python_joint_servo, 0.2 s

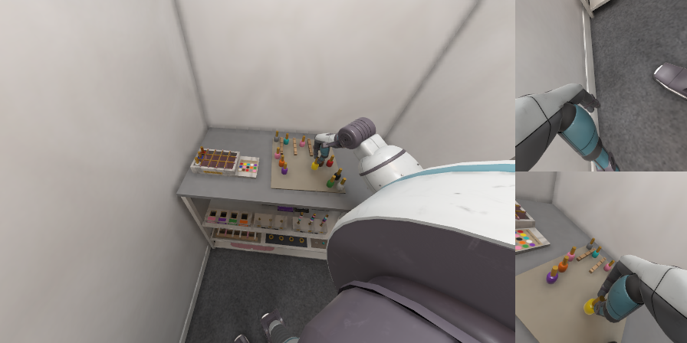R joints -13 43 32 122 38 -79 23, 447 -585 979, 0 0 -100, 93 -37 0, 0, tips 21 44 153, 24 74 154, 9 54 82. L joints -10 11 -4 49 1 -23 -5, 78 366 272, -48 25 -84, -85 9 51, 119, tips 22 14 152, 30 -130 154, 6 -130 154. Torso joints 562. Base. Head -32 49. Camera 102 -41 1540, 56 -35 -75, -52 -85 0
right.servo_j([-0.229, 0.752, 0.553, 2.138, 0.657, -1.370, 0.398])
right.gripper.move(0.000)
right.move_thumb(0.021, 0.044, 0.153)
right.move_index(0.024, 0.074, 0.154)
right.move_middle(0.009, 0.054, 0.082)
left.servo_j([-0.179, 0.193, -0.064, 0.861, 0.010, -0.406, -0.094])
left.gripper.move(0.119)
left.move_thumb(0.022, 0.014, 0.152)
left.move_index(0.030, -0.130, 0.154)
left.move_middle(0.006, -0.130, 0.154)
torso.move(0.562)
base.move(0.000, 0.000, 0.000)
head.move(-0.550, 0.848)

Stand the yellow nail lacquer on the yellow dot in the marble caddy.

right.servo_j([-0.118, 0.799, 0.430, 2.144, 0.645, -1.413, 0.451])
right.move_thumb(0.022, 0.056, 0.150)
right.move_index(0.026, 0.062, 0.151)
right.move_middle(0.009, 0.054, 0.079)
left.servo_j([-0.179, 0.194, -0.064, 0.861, 0.012, -0.406, -0.094])
head.move(-0.549, 0.848)
